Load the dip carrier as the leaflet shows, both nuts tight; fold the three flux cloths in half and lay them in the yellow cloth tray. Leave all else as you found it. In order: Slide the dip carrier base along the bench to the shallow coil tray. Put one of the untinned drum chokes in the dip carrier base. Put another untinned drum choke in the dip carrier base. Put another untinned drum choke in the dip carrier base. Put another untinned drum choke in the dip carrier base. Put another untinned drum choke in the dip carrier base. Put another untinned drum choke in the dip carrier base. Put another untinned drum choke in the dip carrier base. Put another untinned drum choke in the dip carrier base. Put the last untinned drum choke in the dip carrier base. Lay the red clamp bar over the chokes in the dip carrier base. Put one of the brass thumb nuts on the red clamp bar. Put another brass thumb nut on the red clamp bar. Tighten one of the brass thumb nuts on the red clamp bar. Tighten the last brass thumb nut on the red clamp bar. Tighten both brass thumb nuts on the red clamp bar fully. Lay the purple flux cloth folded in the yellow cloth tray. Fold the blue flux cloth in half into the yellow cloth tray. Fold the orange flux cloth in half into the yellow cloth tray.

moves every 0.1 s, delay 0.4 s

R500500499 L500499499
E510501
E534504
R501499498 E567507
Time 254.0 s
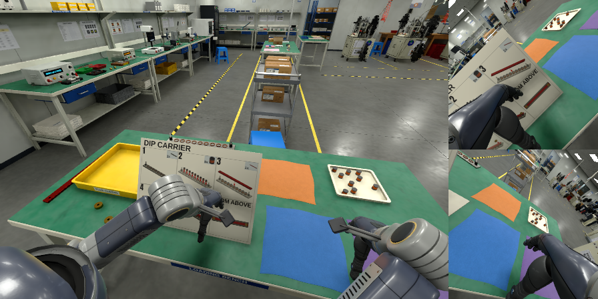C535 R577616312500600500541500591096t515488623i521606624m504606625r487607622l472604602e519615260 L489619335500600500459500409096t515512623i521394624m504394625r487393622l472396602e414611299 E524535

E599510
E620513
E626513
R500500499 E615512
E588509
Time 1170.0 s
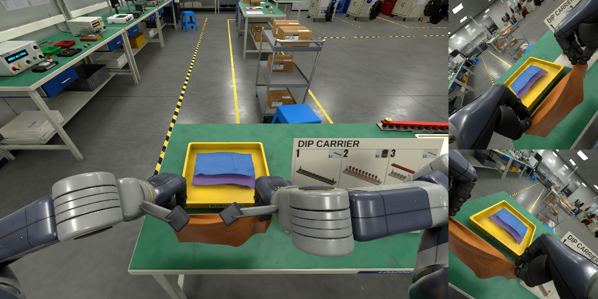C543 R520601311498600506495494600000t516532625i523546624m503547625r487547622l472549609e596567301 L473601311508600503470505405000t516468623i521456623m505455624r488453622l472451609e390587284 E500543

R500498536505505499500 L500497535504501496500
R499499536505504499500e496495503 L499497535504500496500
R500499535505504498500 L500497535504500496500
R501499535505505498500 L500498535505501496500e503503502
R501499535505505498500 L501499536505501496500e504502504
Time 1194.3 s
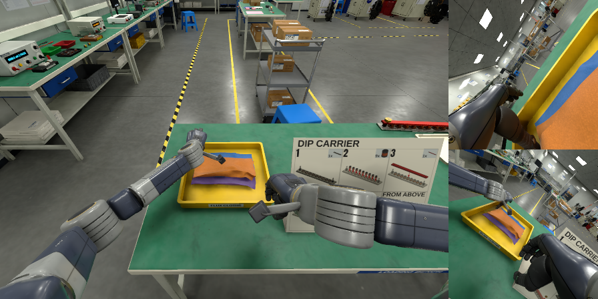C543 R529605315496600508491491599031t515524624i521570625m504570625r487570622l473573609e611570285 L470640408479587545480541411096t515512623i521395624m504394625r488393622l472397603e426602300 E500543

L496502504t502497501
hold
L498502501
Lt501498501
hold
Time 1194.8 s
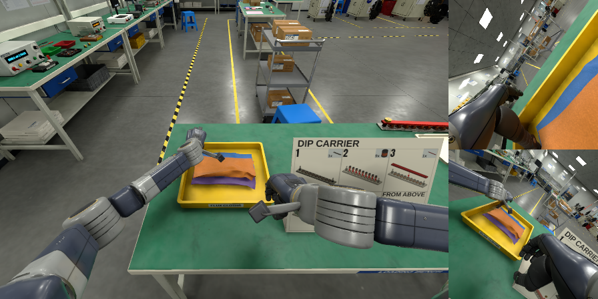C543 R529605315496600509491491599031t515524624i521570625m504570625r487570622l473573609e611570285 L469640411479587545480541411096t516512623i521395624m504394625r488393622l472397603e427601301 E500543

hold
Lt500498500
Rt500497500i500503500m500503500r500503500l500503500 Lt500499500
Rt500488500i500511500m500512500r500512500l500509500 L499497500e498496502
Rt500480500i500519500m500517500r500515501l500519499 L499491500
Rt500475500i500524500m500520501r500519501l499523496 L499482500t500502500
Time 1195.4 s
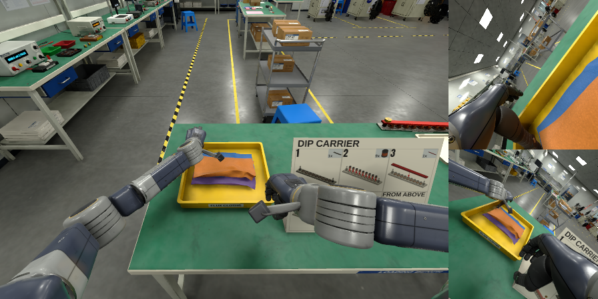C543 R529605315496600508491491599031t515524624i521570625m504570625r487570622l473573609e611570285 L469640411479587545480542411096t516511623i521395624m504394625r488393622l472397603e427601301 E500543

Rt501475499i500525499m500524500r500526500l500520493 L499475499t499502500
Rt501483498m500519499l500513494 L499468497
Rm500512499 L499464493
Rt500497499 L499463489t500501500e489489502
L499467486499500500500e488489501
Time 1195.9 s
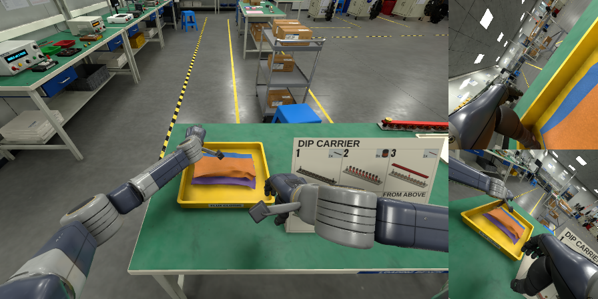C543 R529605315496600508491491599068t515505625i521589626m504587626r487586623l472592608e611570285 L469636411479586546480542411096t516510624i521395624m504394625r488393622l472397603e426599302 E500543

L498476477497500499500
L496485468496500497500
L495489464495500497500
L496490463494500497500e485504490
L496490463494499497500e486503490
